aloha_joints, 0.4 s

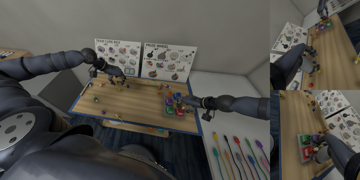R joints 112 43 -145 113 95 -11 -5, 470 -150 98, 0 -1 -100, 46 89 0, 29, tips 15 25 124, 24 69 125, 6 70 126, -10 41 66, -22 40 59. L joints 83 83 -90 121 100 -50 -23, 431 280 193, 0 0 -100, -57 82 0, 34, tips 15 -23 124, 24 -71 125, 6 -72 126, -10 -41 66, -21 -39 59. Torso joints 721. Base. Head 23 53. Camera 119 29 625, 56 24 -79, 39 -92 0
[1.457, 1.451, -1.565, 2.113, 1.743, -0.876, -0.396, 0.35, 0.015, -0.023, 0.124, 0.024, -0.071, 0.125, 0.006, -0.072, 0.126, -0.010, -0.041, 0.066, -0.021, -0.039, 0.059, 1.961, 0.746, -2.536, 1.968, 1.664, -0.191, -0.085, 0.30, 0.015, 0.025, 0.124, 0.024, 0.069, 0.125, 0.006, 0.070, 0.126, -0.010, 0.041, 0.066, -0.022, 0.040, 0.059, 0.721, 0.000, 0.000, 0.000, 0.400, 0.918]

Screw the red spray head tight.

[1.452, 1.450, -1.569, 2.110, 1.741, -0.869, -0.400, 0.35, 0.015, -0.023, 0.124, 0.024, -0.071, 0.125, 0.006, -0.072, 0.126, -0.010, -0.041, 0.065, -0.021, -0.039, 0.059, 1.733, 0.864, -2.207, 1.873, 1.960, -0.480, -0.674, 0.31, 0.015, 0.025, 0.124, 0.024, 0.069, 0.125, 0.006, 0.070, 0.126, -0.010, 0.041, 0.066, -0.021, 0.040, 0.058, 0.724, 0.000, 0.000, 0.000, 0.400, 0.917]
